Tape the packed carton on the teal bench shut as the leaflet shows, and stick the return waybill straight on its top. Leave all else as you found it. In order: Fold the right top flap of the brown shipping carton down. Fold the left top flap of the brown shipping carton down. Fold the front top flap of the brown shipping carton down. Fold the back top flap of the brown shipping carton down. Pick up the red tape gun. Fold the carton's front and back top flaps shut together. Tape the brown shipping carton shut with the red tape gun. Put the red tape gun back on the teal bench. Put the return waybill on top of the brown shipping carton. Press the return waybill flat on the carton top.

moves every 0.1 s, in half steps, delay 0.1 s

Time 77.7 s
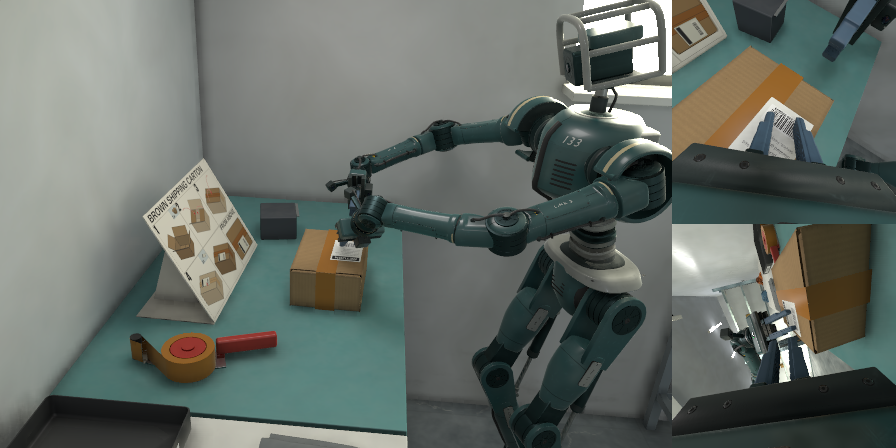C525 R517666636488524404502597524013e590633719 L516678609477570567595500532028e598634542

R499498499501498501504 L501494493
R499494499503498503510 L501474484499500499506
R500490497507498504500 L499444469500498500500
R501488499509498505508 L501428455500498500513
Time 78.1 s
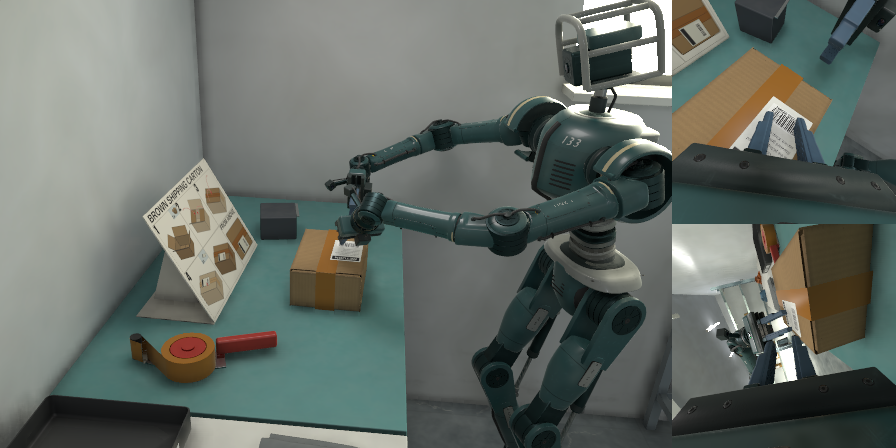C525 R517665636489526404500596527023e590632719 L516672605477571567595500533034e598632538

R500486497507498507500 L507422436500496500500
R500486497509496508510 L512422422500492500509
R501484496512496508500 L518426409500488500500
R501482496512496508508 L525438404500486500508
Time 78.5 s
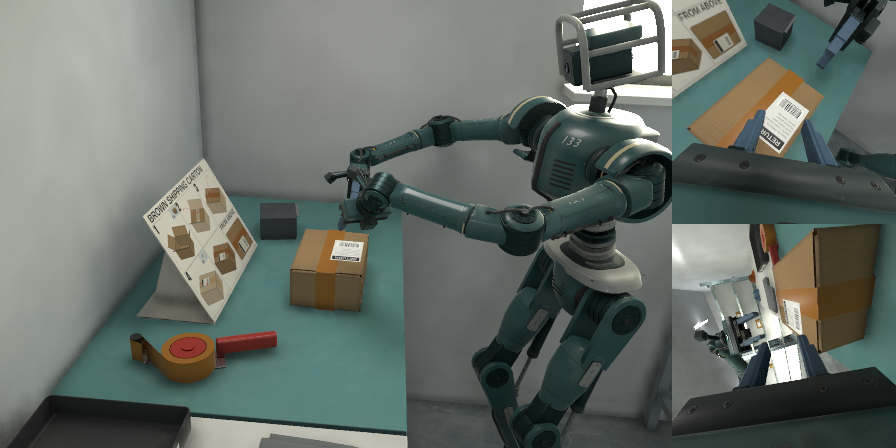C525 R517661635489533406495594533041e589629720 L519656588473571565592500538051e602625522

R500484497509496508500 L528450398500484500500
R499486499507496507505 L529462397500482500505
R500488497509498505500 L530472405500482500500
R500490497507498504500 L527482417500486500500
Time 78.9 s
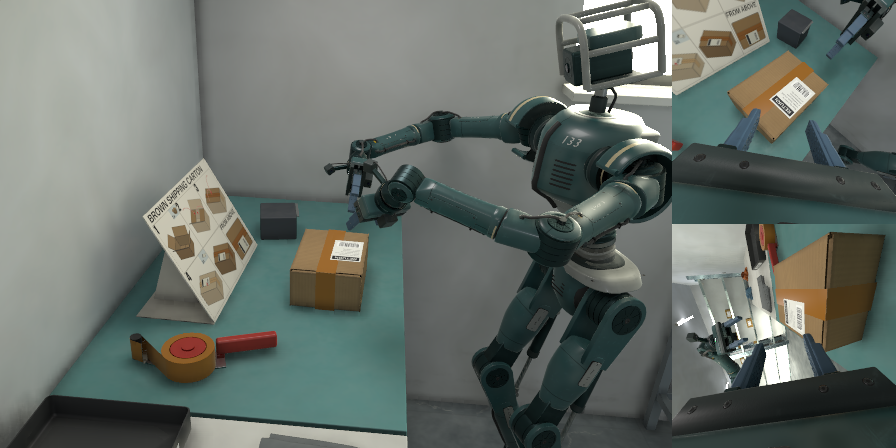C525 R517658635490539408489591540053e588626720 L525646566464571561586501551064e613622505

R499494499504498504500 L518492438501490499500
R499498499 L511498461501494499500
L505500483
R501500499500500500503 L503500497
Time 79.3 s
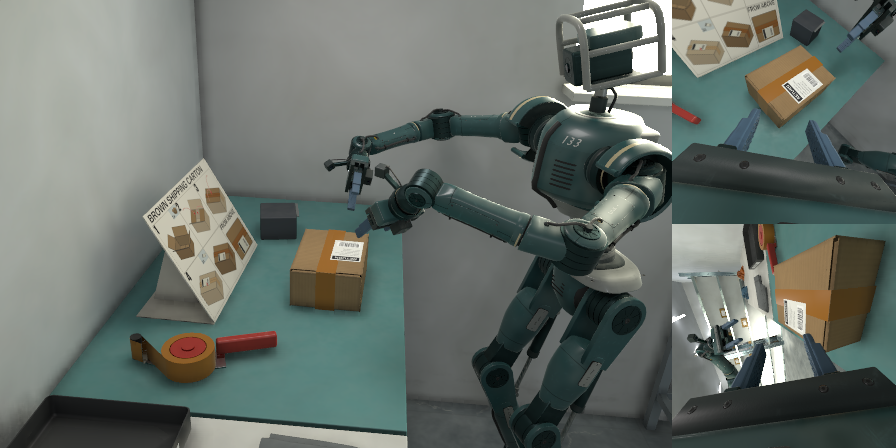C525 R517657634490540409487590541053e588625720 L528645556461570559583500555064e619622500

hold
R500500500
hold
hold
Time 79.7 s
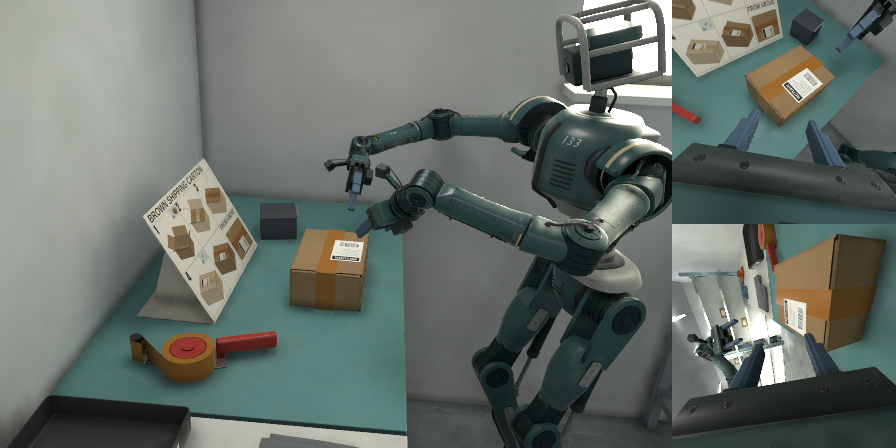C525 R517657634490540409487590541056e588625720 L528645557461570559583500555064e619622500

hold
hold
hold
hold
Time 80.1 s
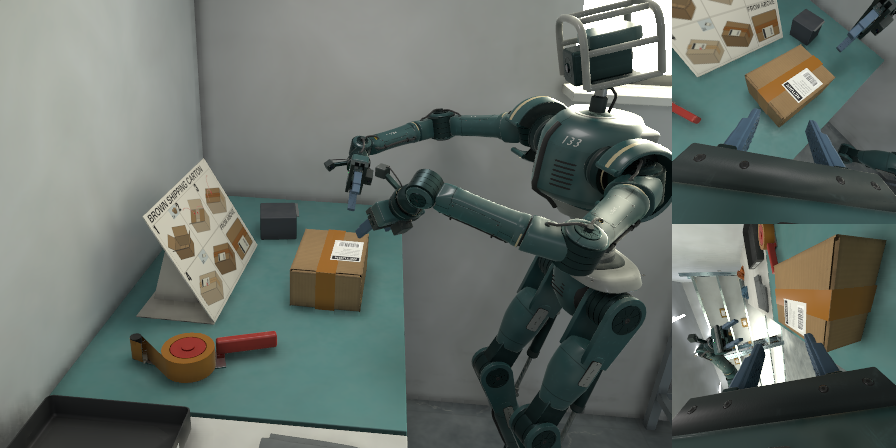C525 R517657634490540409487590541056e588625720 L528645557461571559583500555064e619622500

hold
hold
hold
hold
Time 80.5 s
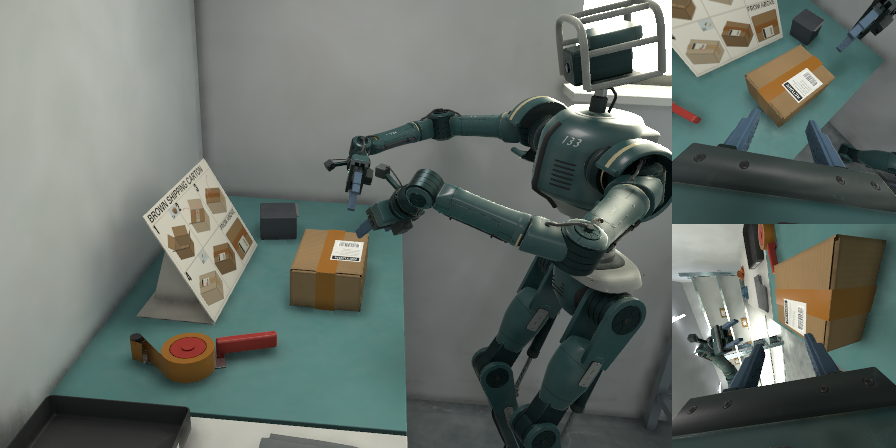C525 R517657634490540409487590541056e588625720 L528645557461571559583500555064e619622500

done
